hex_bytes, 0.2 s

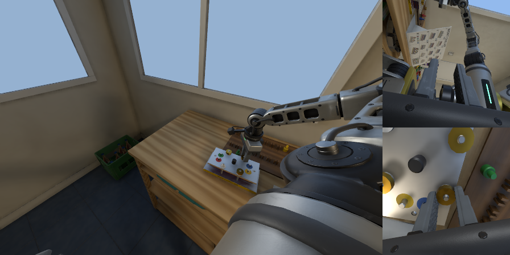R 247 456 396, 1 100 0, 6 0 100, 25. L -251 319 40, 92 0 40, 0 -100 -1, 25. Base. Camera 1320, 0 59 81, 100 0 0

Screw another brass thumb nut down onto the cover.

8007FC80181A815ABFFFF800800800800800800C66800800800
